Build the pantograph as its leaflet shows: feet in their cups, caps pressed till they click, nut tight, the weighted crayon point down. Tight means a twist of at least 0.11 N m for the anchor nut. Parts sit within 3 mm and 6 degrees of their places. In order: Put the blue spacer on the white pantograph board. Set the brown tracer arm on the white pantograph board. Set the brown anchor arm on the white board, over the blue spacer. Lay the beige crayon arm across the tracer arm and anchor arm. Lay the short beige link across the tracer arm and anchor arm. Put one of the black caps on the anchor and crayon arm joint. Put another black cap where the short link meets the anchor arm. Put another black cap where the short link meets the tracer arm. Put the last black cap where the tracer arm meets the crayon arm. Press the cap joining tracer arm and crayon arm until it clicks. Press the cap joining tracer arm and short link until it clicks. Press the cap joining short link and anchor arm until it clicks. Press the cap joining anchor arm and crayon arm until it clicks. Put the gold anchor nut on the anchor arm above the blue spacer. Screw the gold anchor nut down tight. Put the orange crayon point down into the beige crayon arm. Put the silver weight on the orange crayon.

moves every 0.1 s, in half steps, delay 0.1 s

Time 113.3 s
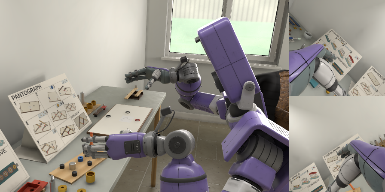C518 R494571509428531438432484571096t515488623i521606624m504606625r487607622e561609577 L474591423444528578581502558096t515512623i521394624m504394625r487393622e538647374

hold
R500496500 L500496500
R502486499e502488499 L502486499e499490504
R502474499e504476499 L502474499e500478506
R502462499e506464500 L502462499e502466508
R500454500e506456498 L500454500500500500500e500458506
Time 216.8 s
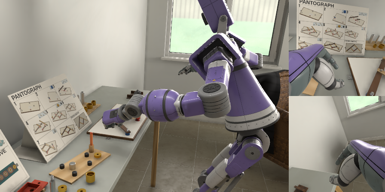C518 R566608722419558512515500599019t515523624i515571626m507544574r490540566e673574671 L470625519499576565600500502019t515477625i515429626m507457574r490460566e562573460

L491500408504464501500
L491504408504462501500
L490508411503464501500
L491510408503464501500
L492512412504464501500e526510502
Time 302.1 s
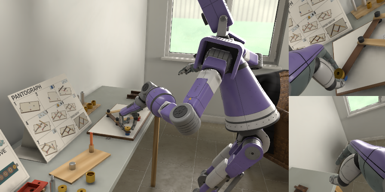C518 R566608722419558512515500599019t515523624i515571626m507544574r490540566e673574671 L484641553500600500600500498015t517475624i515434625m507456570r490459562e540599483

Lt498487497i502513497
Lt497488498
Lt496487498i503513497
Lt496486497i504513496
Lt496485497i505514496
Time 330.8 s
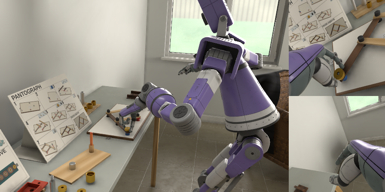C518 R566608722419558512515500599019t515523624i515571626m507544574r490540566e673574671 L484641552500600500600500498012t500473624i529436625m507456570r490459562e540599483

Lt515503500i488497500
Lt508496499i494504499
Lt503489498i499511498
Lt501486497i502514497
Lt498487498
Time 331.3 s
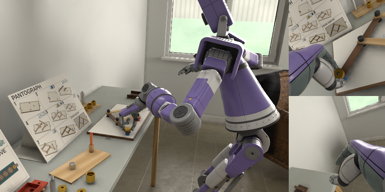C518 R566608722419558512515500599019t515523624i515571626m507544574r490540566e673574671 L484641552500600500600500498015t517475624i515434625m507456570r490459562e540599483

Lt497488498i502513497
Lt496487498i503513497
Lt496487497i504513496
Lt496485497i506514496
Lt497484497i505514496
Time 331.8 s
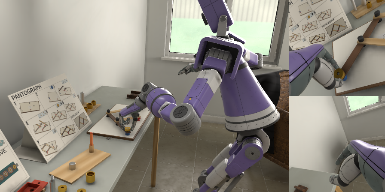C518 R566608722419558512515500599019t515523624i515571626m507544574r490540566e673574671 L484641553500600500600500498013t511474624i519435625m507456570r490459562e540599483

Lt497484498i503515497
Lt500484498i501515496
Lt501485498i499515496
Lt497498500i503503500
Lt496501500i504499500
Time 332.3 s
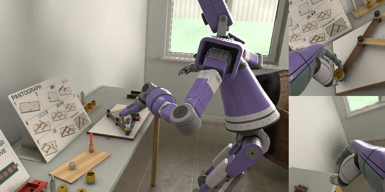C518 R566608722419558512515500599019t515523624i515571626m507544574r490540566e673574671 L484641553500600500600500498004t501468624i530441625m507456570r490459562e540599483

Lt496502500i503498500
Lt501505500i499495500
Lt509508500i491492500
Lt516509500i485492500
Lt516506500i485495500
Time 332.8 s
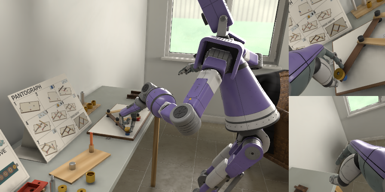C518 R566608722419558512515500599019t515523624i515571626m507544574r490540566e673574671 L484641552500600500600500498014t504474624i527434626m507456570r490459562e540599483

Lt510500499i491501499
Lt504492498i497509498
Lt501486497i501514497
Lt498487498i502513497
hold
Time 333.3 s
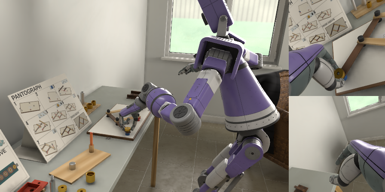C518 R566608722419558512515500599019t515523624i515571626m507544574r490540566e673574671 L484641552500600500600500498014t516475624i515435625m507456570r490459562e540599483

Lt497488498i503513497
Lt497487497i504513496
Lt496486497i505514496
Lt496485497i505514496
Lt497484498i504515497
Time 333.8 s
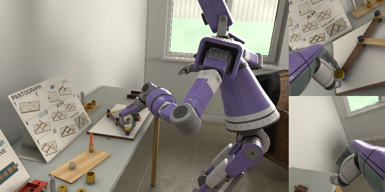C518 R566608722419558512515500599019t515523624i515571626m507544574r490540566e673574671 L484641553500600500600500498013t510473624i521436625m507456570r490459562e540599483

Lt498483498i502515496
Li500515496
Lt494495499i503504499
Lt494499499i504502499
Lt495502500i504500500
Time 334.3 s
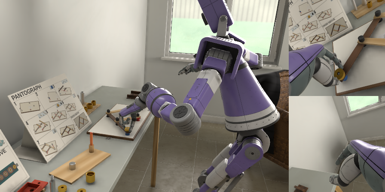C518 R566608722419558512515500599019t515523624i515571626m507544574r490540566e673574671 L484641552500600500600500498005t500468624i530439625m507456570r490459562e540599483

Lt499504500i501497500
Lt506507500i494493500
Lt514508500i487492500
Lt517507500i484494500
Lt513502500i489499500
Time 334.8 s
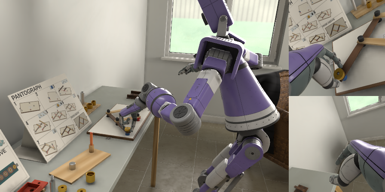C518 R566608722419558512515500599019t515523624i515571626m507544574r490540566e673574671 L484641552500600500600500498017t508476624i523432625m507456570r490459562e540599483

Lt506495499i495506499
Lt502488498i500512498
Lt501486497i502514497
Lt498488498
Lt497488498
Li503512497
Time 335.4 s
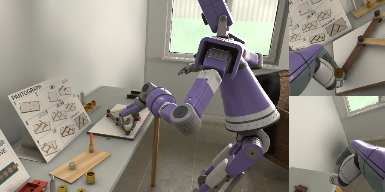C518 R566608722419558512515500599019t515523624i515571626m507544574r490540566e673574671 L484641552500600500600500498014t516474624i516435625m507456570r490459562e540599483

Lt496487497
Lt496487497i504513496
Lt495486497i504514496
Lt495486497
Lt495485497i503514496
hold
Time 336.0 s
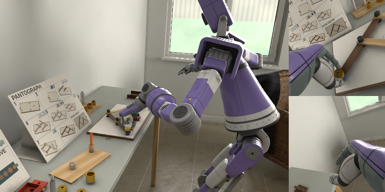C518 R567608722419558512515500599019t515523624i515571626m507544574r490540566e673574671 L484641553500600501600500498012t512473625i523436626m507456570r490459562e540599483

Lt493499499i502500499
Lt492502499i502497499
Lt494503499i501496500
Lt501504500i498496500
Lt507504500i493497500
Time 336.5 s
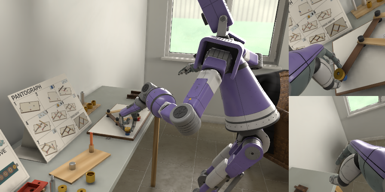C518 R566608722419558512515500599019t515523624i515571626m507544574r490540566e673574671 L484641552500600500600500498017t505476624i525433625m507456570r490459562e540599483

Lt510503500i490498500
Lt509500500i492500500
Lt505496500i496504500
Lt502490499i500510499
Lt501486498i502514498
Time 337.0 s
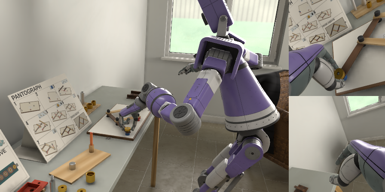C518 R566608722419558512515500599019t515523624i515571626m507544574r490540566e673574671 L484641552500600500600500498015t516475624i515434625m507456570r490459562e540599483

Lt498488497i502513497
hold
Lt498488497
Lt498488497
Lt497488497i503512496
hold
Lt497487497i504512496
hold
Lt496487497
Lt499488498i501511497
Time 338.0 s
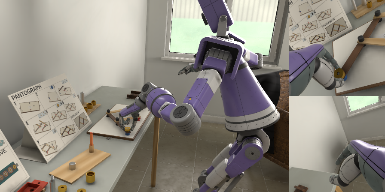C518 R566608722419558512515500599019t515523624i515571626m507544574r490540566e673574671 L484641552500600500600500498014t515474624i519435625m507456570r490459562e540599483

Lt497495499i501505499
Lt495502500i501498500
Lt495504500i501496500
Lt498503500i500497500
Lt502502500i498498500
Lt504501500i496499500
Lt504501500i496499500
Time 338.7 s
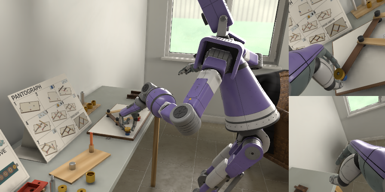C518 R566608722419558512515500599019t515523624i515571626m507544574r490540566e673574671 L484641552500600500600500498020t512478625i519431625m507456570r490459562e540599483

Lt499500500i501500500m500500501r500500501
Lt500499500i500499500m500500503r500501503
Lt501499500i499499500m500500504r500501504
Lt502497500i497501500
Lt501494500i498504500
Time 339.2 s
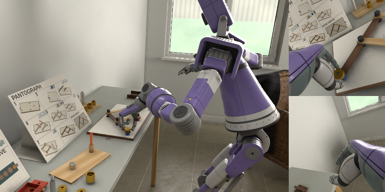C518 R566608722419558512515500599019t515523624i515571626m507544574r490540566e673574671 L484641552500600500600500498020t514478625i516430625m507456574r490460565e540599483

Li499505500
Lt500499500i500505500
Li500506500
Lt501487497i502511497m499500499r500500499
Lt502474492i504522492m500500497r500500497
Lt504463485i506531485
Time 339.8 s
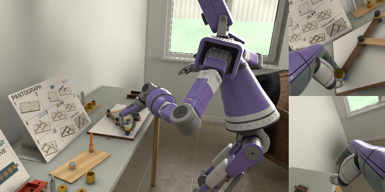C518 R566608722419558512515500599019t515523624i515571626m507544574r490540566e673574671 L484641552500600500600500498014t515475625i515435626m506456574r490460565e540599483

Lt504465486m500500497r500500497
L501502502498512501500t503465486i505531486m500500497r500500497
L501502504498526501500i506531486m500500497
L501502504500534500500m500500497r500500497
L501502502502534499500
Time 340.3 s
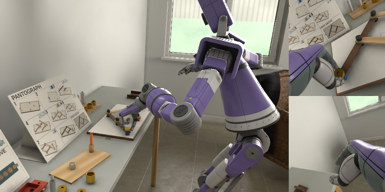C518 R566608722419558512515500599019t515523624i515571626m507544574r490540566e673574671 L484642552500600499599500487012t517473624i515435625m507456569r490460561e540595480

L500500500500494500500m500500497r500499497
hold
Lm500500497r500499498
hold
hold
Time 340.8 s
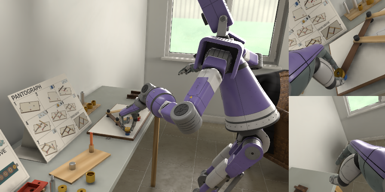C518 R566608722419558512515500599019t515523624i515571626m507544574r490540566e673574671 L484641552500600499599500486012t516473624i515436625m507456565r490458557e540596480

L501500502500510500500m500499498r500499499
L501502504502518499500
L501502504502522499500
L501500504502520499500
L500500500500498500500
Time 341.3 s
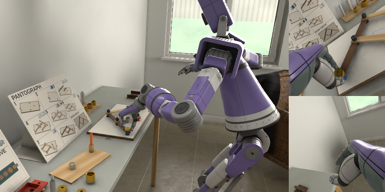C518 R566608722419558512515500599019t515523624i515571626m507544574r490540566e673574671 L484642552500600500597500475013t518473624i515435625m507455562r490457556e541593478

Lt499466486i506532485
hold
hold
hold
Lt499470489i505528488
Lt499487497i502512497
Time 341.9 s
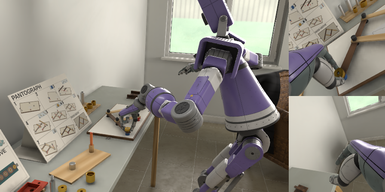C518 R566608722419558512515500599019t515523624i515571626m507544574r490540566e673574671 L484641552500600500598500478013t517473624i515435625m507455562r490457556e541594478

Lt500501500i501500500
Lt500501500i500499500
Lt500501500i500499500
Lt500502500i500499500
Lt500504500i500496500m500500501
Lt499508499i500491499m500501505r500502505
Lt499505500i500493500m500502507r500503506
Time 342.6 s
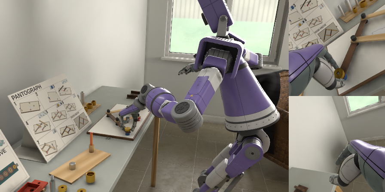C518 R566608722419558512515500599019t515523624i515571626m507544574r490540566e673574671 L484642552500600500597500478022t517479625i515429625m507456564r490458557e541594478

Lm500502508r500502507
L500498500t499500500m499500506r500500505
L500480500i500501500m499499504r500500504
L499454498
L492442482508494498500m500500502r500500501
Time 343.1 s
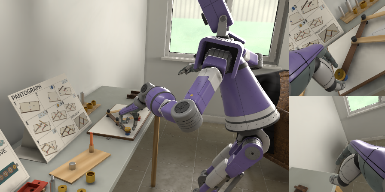C518 R566608722419558512515500599019t515523624i515571626m507544574r490540566e673574671 L484637552500600500598500478026t515482624i515425626m506456573r490460566e540592478

L486444465518488496500
L479454448524482496500
L476466439526480496500
L476478440524480496500e514378451
L483484461521486499500e520438472
